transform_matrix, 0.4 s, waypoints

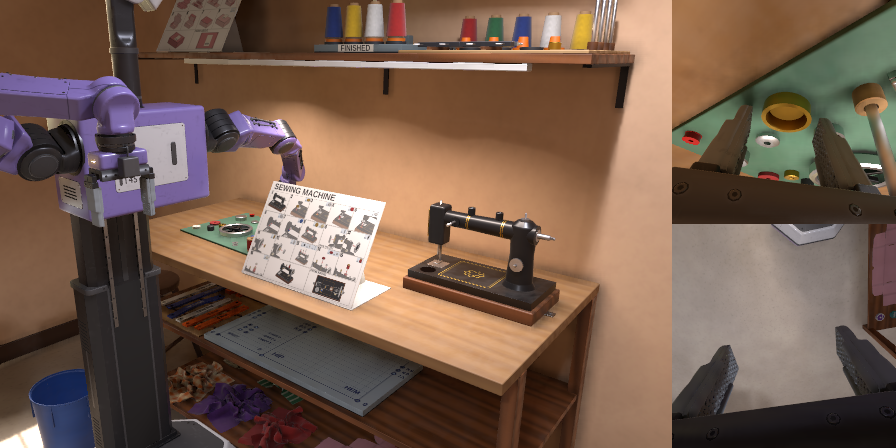R 368 -210 1150, 0 0 -100, 0 100 0, 94. L -222 698 833, -34 -30 -89, 67 -74 0, 59. Base. Camera 1351 -728 1445, -63 72 -29, 76 66 1
right matrix: -1.000 -0.002 0.001 0.368 -0.002 1.000 -0.001 -0.210 -0.001 -0.001 -1.000 1.150; gripper: 0.094
left matrix: 0.663 0.668 -0.338 -0.222 0.594 -0.744 -0.305 0.698 -0.455 0.001 -0.890 0.833; gripper: 0.059
base: 0.000 0.000 0.000

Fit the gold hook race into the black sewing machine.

right matrix: -1.000 -0.002 0.001 0.368 -0.002 1.000 -0.001 -0.211 -0.001 -0.001 -1.000 1.150
left matrix: 0.663 0.668 -0.337 -0.222 0.595 -0.744 -0.304 0.698 -0.454 0.001 -0.891 0.835; gripper: 0.033
